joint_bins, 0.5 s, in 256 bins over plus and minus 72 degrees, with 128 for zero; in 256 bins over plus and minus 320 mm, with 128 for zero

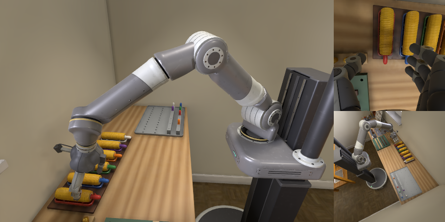R joints -29 45 -12 80 -21 53 104, 735 191 132, 25 -15 -96, -6 -99 14, 95, tips 0 -66 176, 30 52 178, 0 52 178, -30 52 178. Torso joints 810. Base. Camera 413 692 660, 4 -90 -43, -100 -4 1

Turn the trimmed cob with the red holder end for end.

143 147 136 90 131 163 102 103 128 135 128 128 125 128 128 124 128 128 124 128 128 128 128 128
